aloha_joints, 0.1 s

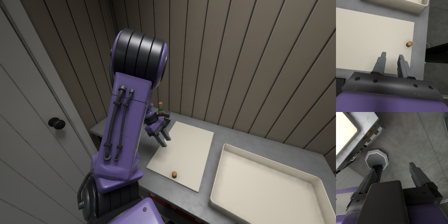R joints 170 74 46 105 42 164 135, 374 -403 356, 0 0 -100, 0 -100 0, 94. L joints 155 8 -54 124 72 -76 50, 336 424 130, 25 -48 -84, -89 -46 0, 34. Torso joints 748. Base. Head 55 36. Camera 100 72 619, 46 66 -59, 82 -58 0
[2.706, 0.138, -0.938, 2.157, 1.258, -1.335, 0.865, 0.36, 2.963, 1.300, 0.797, 1.825, 0.739, 2.859, 2.353, 1.00, 0.748, 0.000, 0.000, 0.000, 0.957, 0.632]

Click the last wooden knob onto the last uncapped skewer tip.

[2.701, 0.078, -0.783, 2.310, 1.244, -1.284, 0.652, 0.35, 2.962, 1.302, 0.798, 1.826, 0.739, 2.858, 2.354, 1.00, 0.748, 0.000, 0.000, 0.000, 0.955, 0.631]
